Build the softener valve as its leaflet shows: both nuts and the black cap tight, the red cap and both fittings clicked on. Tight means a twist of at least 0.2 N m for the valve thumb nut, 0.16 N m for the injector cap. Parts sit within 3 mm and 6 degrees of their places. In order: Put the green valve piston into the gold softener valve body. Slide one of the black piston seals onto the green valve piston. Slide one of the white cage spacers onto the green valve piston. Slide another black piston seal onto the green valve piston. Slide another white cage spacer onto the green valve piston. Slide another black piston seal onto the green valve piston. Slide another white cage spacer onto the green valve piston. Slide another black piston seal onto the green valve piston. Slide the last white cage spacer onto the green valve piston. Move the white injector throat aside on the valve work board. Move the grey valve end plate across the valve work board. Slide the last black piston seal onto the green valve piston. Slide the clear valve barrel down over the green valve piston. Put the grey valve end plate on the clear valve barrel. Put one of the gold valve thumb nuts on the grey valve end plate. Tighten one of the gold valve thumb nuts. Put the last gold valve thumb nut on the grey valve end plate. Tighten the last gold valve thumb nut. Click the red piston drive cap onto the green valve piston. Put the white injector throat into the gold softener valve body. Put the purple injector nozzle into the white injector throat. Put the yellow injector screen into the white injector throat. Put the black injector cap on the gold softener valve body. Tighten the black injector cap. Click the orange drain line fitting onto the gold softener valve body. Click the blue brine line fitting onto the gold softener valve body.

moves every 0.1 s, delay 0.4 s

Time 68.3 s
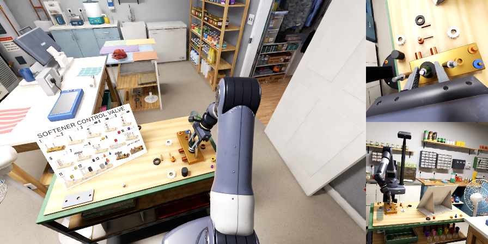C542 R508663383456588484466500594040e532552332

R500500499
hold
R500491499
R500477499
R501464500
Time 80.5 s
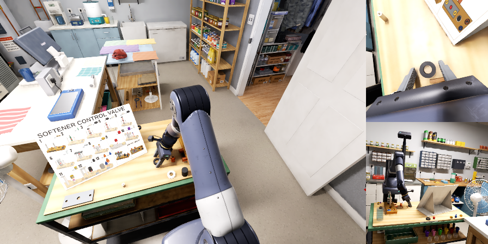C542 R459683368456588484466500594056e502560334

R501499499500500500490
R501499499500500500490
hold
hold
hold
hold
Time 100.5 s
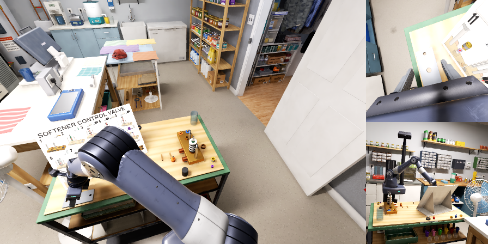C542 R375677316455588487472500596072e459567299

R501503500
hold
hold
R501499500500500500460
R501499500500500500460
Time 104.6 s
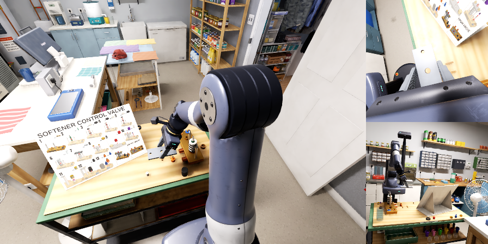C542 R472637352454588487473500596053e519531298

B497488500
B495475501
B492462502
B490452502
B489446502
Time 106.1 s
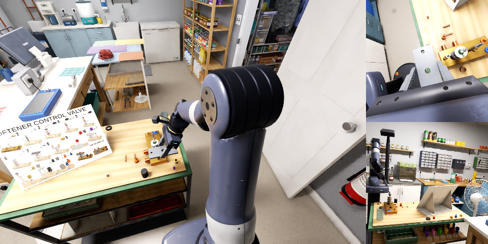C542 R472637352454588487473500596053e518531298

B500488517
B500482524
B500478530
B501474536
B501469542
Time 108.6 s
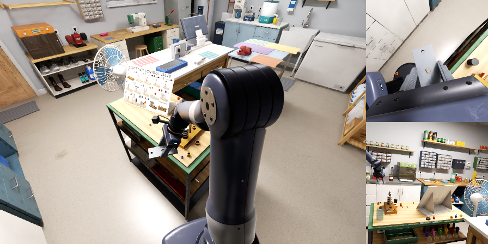C542 R472637352455588487473500596053e519531298

B503456561
B502459557
B502461554
B501466547
B501471541
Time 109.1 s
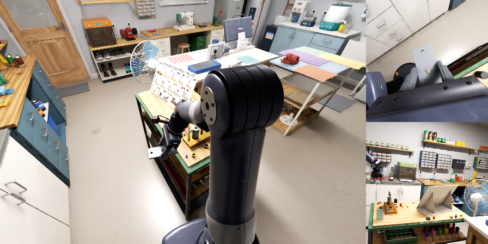C542 R472637352454588487473500596053e519531298

B501475535
B501479528
B500484523
B500489516
B500494508
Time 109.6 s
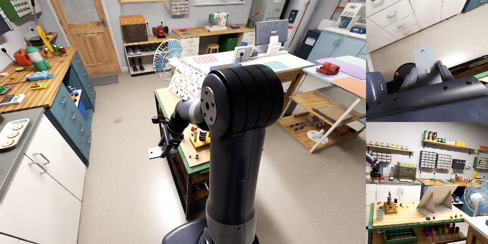C542 R472637352455588487473500596053e519531298

B500496503
B500493500
B500486500
B500478500
B500470500
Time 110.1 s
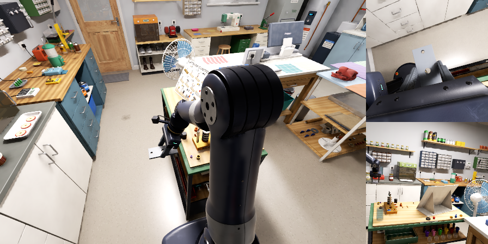C542 R472637352455588487473500596053e519531298

B500462500
B500454500
B500449499
B500444500
B500439500
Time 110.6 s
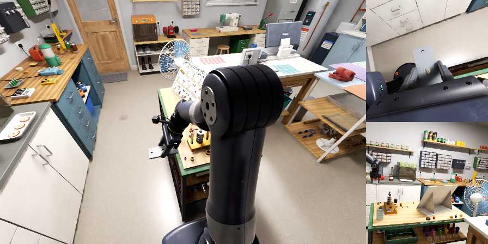C542 R473637352455588487473500596053e520531298

B500436500
B500433500
B500432500
B500429500
B500432499
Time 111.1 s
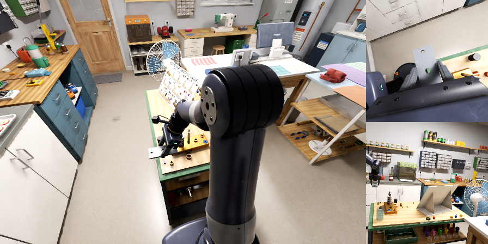C542 R472637352455588487473500596053e519531298

B500434499
B500435500
B500439500
B500444500
B500449500
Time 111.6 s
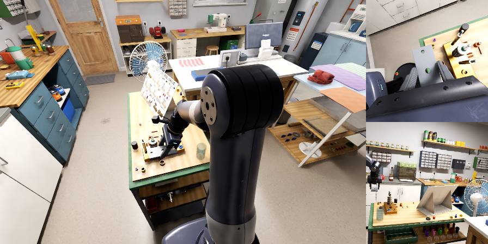C542 R472637352455588487473500596053e519531298

B500454500
B500462500
B500470500
B500477500
B500486500
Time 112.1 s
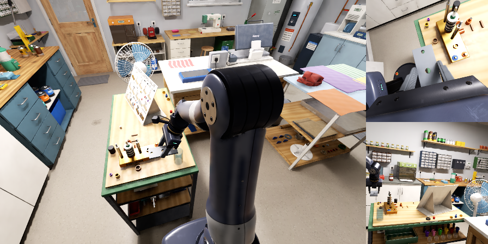C542 R472637352454588487473500596053e519531298

B500493500
B501496503
B501493509
B502488516
B503482522
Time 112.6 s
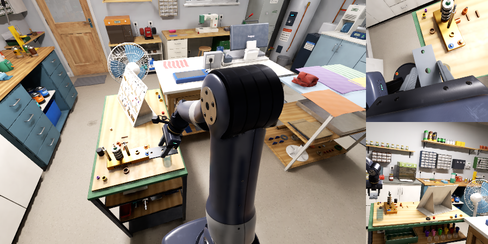C542 R472637352454588487473500596053e519531298

B505476529
B506470535
B507466541
B508461547
B509457552
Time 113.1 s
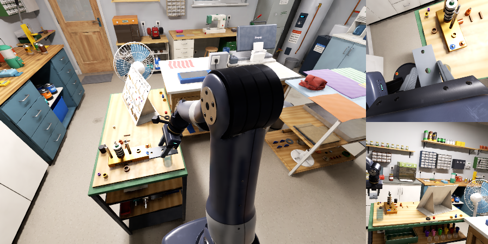C542 R472637352455588487473500596053e519531298

B511452558
B512449562
B513445568
B513443570
B514440573
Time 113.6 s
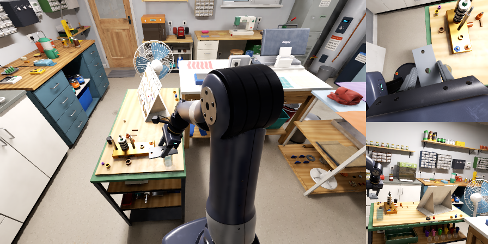C542 R472637352455588487473500596053e519531298

B515436578
B515435579
B516433582
B517433583
B517432584
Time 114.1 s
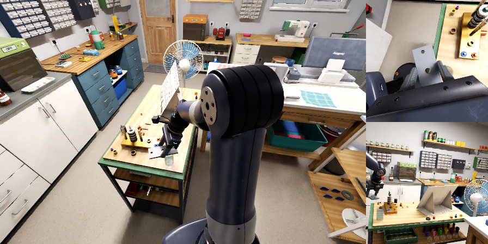C542 R472637352455588487473500596053e519531298

B516433582
B517432583
B516433582
B516435579
B515436578
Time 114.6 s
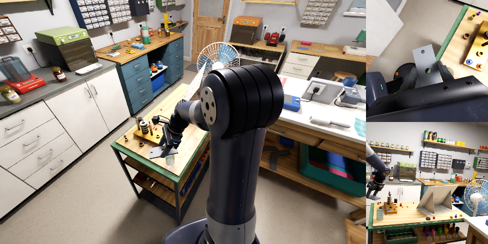C542 R472637352455588487473500596053e519531298

B514439575
B514442571
B514443570
B512446565
B511449561
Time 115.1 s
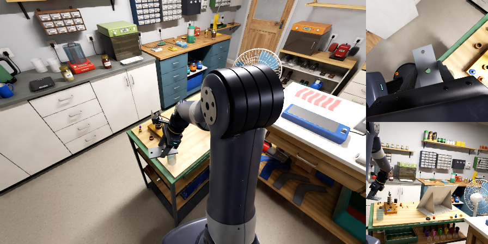C542 R472637352454588487473500596053e518531298

B510455554
B509460550
B507465544
B506468539
B505473532
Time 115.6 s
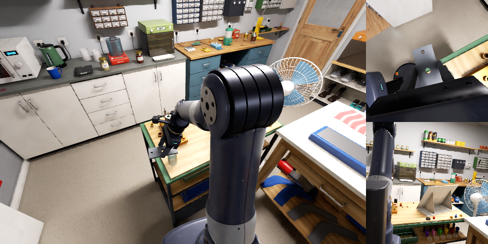C542 R472637352454588487473500596053e519531298

B504479525
B503485519
B502490512
hold
hold
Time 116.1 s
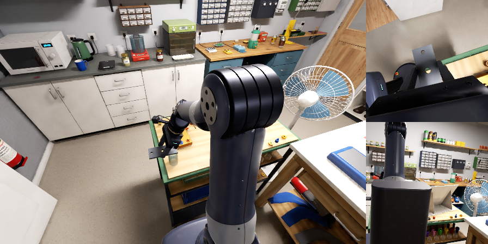C542 R472637352454588487473500596053e519531297

hold
hold
hold
R511501506
R522504512
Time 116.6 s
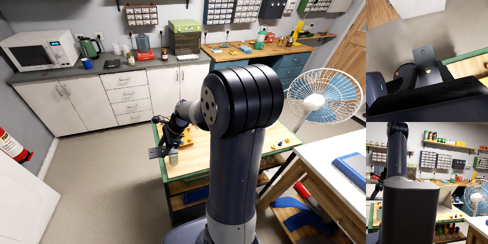C542 R472637352455588487473500596053e519531298

R532511517
R537519520
R540522523500499500500
R540521523
R540521522
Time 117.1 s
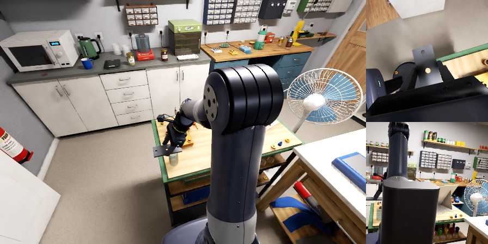C542 R480639357454588487473500596053e521532302

R538521521
R537523520
R533524518
R526526514
R519528510
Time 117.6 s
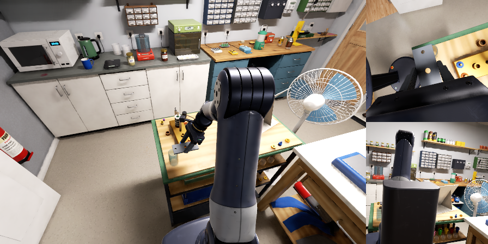C542 R502651370454588486472500596053e529540318

R513528507
R509527504
R506524503501499499500
R504522502
R502519501500500500500
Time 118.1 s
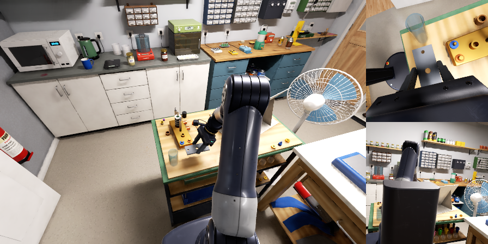C542 R514666378454588486472500596053e536551330

R502517500
R501516500
R500514499
R500508499
hold
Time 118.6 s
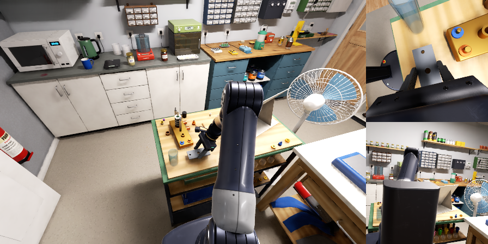C542 R516679379455588486471500596053e537558337

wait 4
R500499498
hold
hold
R500499500
hold
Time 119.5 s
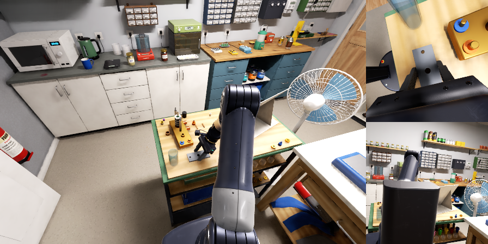C542 R516683379455588486471500596053e538561339

R500500499500500500514
R500500499500500500511
hold
hold
R500491499
R500478499
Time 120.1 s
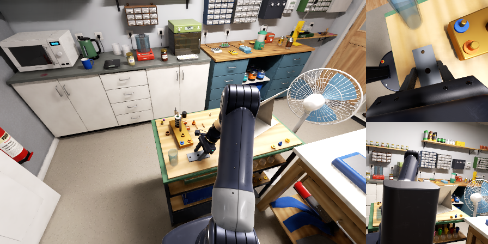C542 R516683379455588486471500596063e538561339

R506473493500501500496
R516475483500503500500
R525482474500504500500
R530491469500505500500
R532497467500505500500
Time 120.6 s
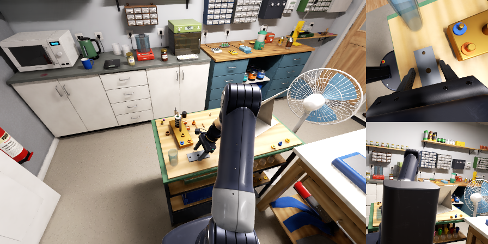C542 R517677379455588486471500596060e538556335

R532498466500505500500
R531498467500505500500
R532498466500505500500
R532498467499505499500
R532498467499505499500
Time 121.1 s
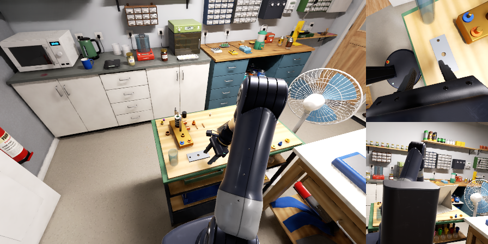C542 R532671364454588491480500598060e547547324

R529498470500505500500
R523498476500504500500
R515499485
R506500493
hold
